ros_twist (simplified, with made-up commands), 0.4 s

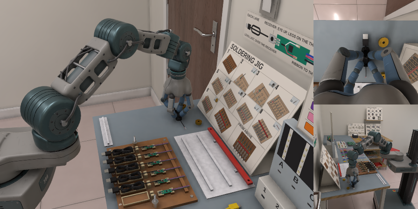R 595 340 824, 0 0 -100, 84 -55 0, 25, tips 0 -22 156, 21 0 156, 0 22 156, -21 0 156. Base. Camera 454 -601 1459, 5 84 -53, 100 -7 -2

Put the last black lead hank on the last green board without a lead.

twist: {linear: {x: -0.001, y: -0.004, z: 0.085}, angular: {x: 0.00, y: 0.00, z: 0.00}}
gripper: {position: 0.010}
thumb: {thumb_x: 0.000, thumb_y: 0.007, thumb_z: -0.002}
index: {index_x: -0.005, index_y: 0.000, index_z: -0.002}
middle: {middle_x: 0.000, middle_y: -0.008, middle_z: -0.002}
ring: {ring_x: 0.005, ring_y: 0.000, ring_z: -0.002}
cmd_vel: {linear: {x: 0.000, y: 0.000}, angular: {z: 0.000}}
